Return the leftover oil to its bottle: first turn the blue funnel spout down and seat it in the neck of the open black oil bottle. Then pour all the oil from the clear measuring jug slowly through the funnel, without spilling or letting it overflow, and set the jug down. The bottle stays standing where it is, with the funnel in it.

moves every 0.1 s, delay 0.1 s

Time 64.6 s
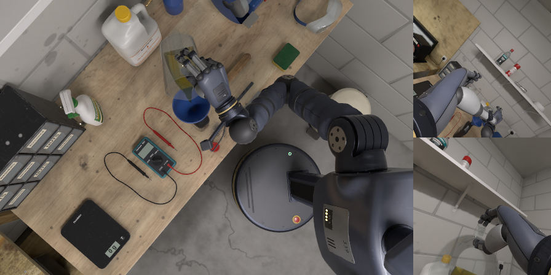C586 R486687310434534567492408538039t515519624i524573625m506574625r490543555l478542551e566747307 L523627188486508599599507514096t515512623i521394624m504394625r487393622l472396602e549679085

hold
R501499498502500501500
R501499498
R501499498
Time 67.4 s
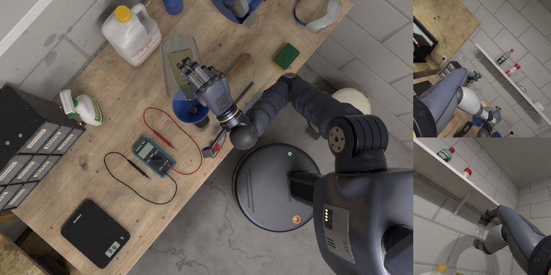C586 R488686305433523570494404526039t515519624i524573625m507574625r490543555l478542551e569747309 L523627188486508599599507514096t515512623i521394624m504394625r487393622l472396602e549679085

R501499498501500501500
R500499498502500500500
R500499498502500500500
R501499498
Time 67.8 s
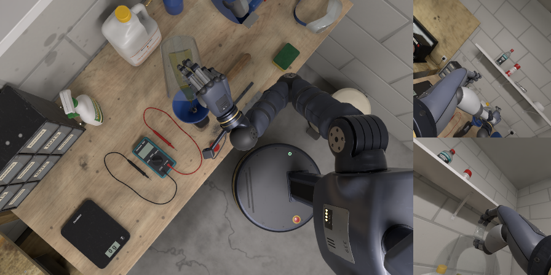C586 R488686304433522571495403524039t515519624i524573625m507574625r490543555l478542551e569747309 L523627188486508599599507514096t515512623i521394624m504394625r487393622l472396602e549679085

R501500498501500501500
R501500498502500501500
R501500498
R501499498502500500500
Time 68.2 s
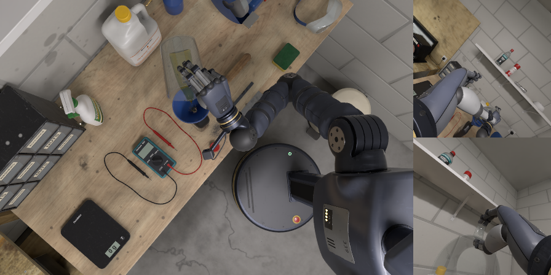C586 R488686303433520571495403523039t515519624i524573625m507574625r490543555l478542551e569747309 L523627188486508599599507514096t515512623i521394624m504394625r487393622l472396602e549679085

hold
R501499498502500500500t503533490m499483494
hold
R501500498501500501500
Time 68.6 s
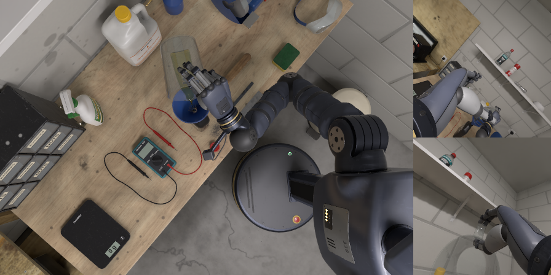C586 R488685303433519571495402521039t515519624i524573625m507574625r490543555l478542551e570747309 L523627188486508599599507514096t515512623i521394624m504394625r487393622l472396602e549679085

R501500498501500501500
R501500498502500500500
hold
hold
